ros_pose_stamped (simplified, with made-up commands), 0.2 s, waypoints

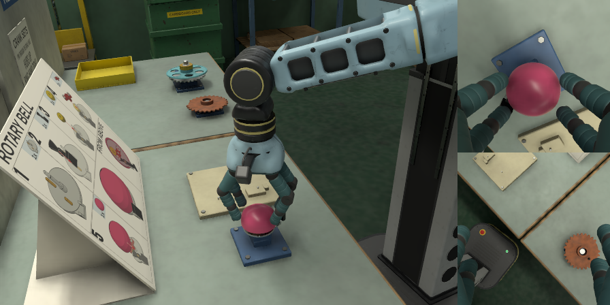R 359 -218 336, 34 27 -90, 62 -79 0, 112, tips 19 -66 131, 19 66 131, -19 66 131, -19 -66 131. L 549 211 76, 0 -1 -100, 78 -62 0, 46, tips 19 31 131, 19 -31 131, -19 -31 131, -19 31 131. Base. Camera 782 702 480, -31 -82 -48, -92 39 -6
right_pose: {position: {x: 0.3587, y: -0.2179, z: 0.3363}, orientation: {x: -0.921, y: -0.319, z: -0.210, w: 0.073}}
right_gripper: {position: 0.1117}
right_thumb: {thumb_x: 0.0186, thumb_y: -0.0659, thumb_z: 0.1312}
right_index: {index_x: 0.0186, index_y: 0.0657, index_z: 0.1312}
right_middle: {middle_x: -0.0186, middle_y: 0.0657, middle_z: 0.1312}
right_ring: {ring_x: -0.0186, ring_y: -0.0657, ring_z: 0.1312}
left_pose: {position: {x: 0.5492, y: 0.2112, z: 0.0756}, orientation: {x: 0.900, y: 0.435, z: -0.003, w: 0.002}}
left_gripper: {position: 0.0456}
left_thumb: {thumb_x: 0.0186, thumb_y: 0.0311, thumb_z: 0.1313}
left_index: {index_x: 0.0186, index_y: -0.0307, index_z: 0.1305}
left_middle: {middle_x: -0.0186, middle_y: -0.0311, middle_z: 0.1308}
left_ring: {ring_x: -0.0186, ring_y: 0.0310, ring_z: 0.1314}
base: {forward: 0.0000, left: 0.0000, turn_left: 0.000}

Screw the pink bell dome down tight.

right_pose: {position: {x: 0.3586, y: -0.2178, z: 0.3364}, orientation: {x: -0.921, y: -0.319, z: -0.210, w: 0.072}}
left_pose: {position: {x: 0.5491, y: 0.2112, z: 0.0749}, orientation: {x: 0.694, y: 0.720, z: -0.003, w: 0.002}}
left_gripper: {position: 0.0453}
left_index: {index_x: 0.0186, index_y: -0.0310, index_z: 0.1306}
left_middle: {middle_x: -0.0186, middle_y: -0.0309, middle_z: 0.1316}
left_ring: {ring_x: -0.0186, ring_y: 0.0309, ring_z: 0.1314}
